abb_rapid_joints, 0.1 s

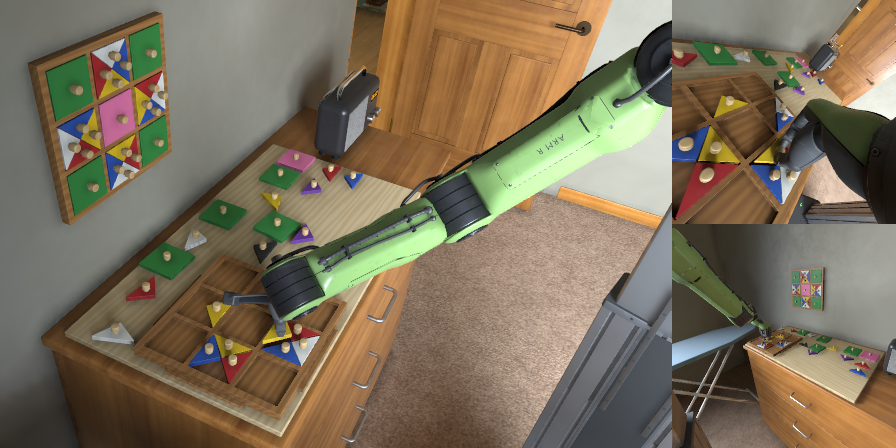R joints 15 32 66 -109 124, 369 -509 66, -2 -2 -100, -77 -63 3, 3, tips 15 33 125, 16 59 126, 6 43 71, -10 40 64. Torso joints 877. Base. Camera 863 -60 802, -64 -47 -61, -66 74 11
MoveAbsJ [15.4,32.5,66.4,-108.8,124.2], vmax, fine, tool0;
g_MoveTo 2.8;
Set_thumb [15.1,33.5,124.8];
Set_index [15.6,59.1,125.6];
Set_middle [6.5,43.4,71.3];
Set_ring [-10.1,40.2,63.9];
Set_torso [876.6];
Set_base [0.0,0.0,0.0];

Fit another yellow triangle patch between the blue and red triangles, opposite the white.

MoveAbsJ [15.7,31.9,64.0,-106.7,124.2], vmax, fine, tool0;
g_MoveTo 0.0;
Set_thumb [14.8,35.3,123.7];
Set_index [15.7,56.9,124.9];
Set_middle [6.4,43.3,71.0];
Set_ring [-10.2,40.2,64.3];
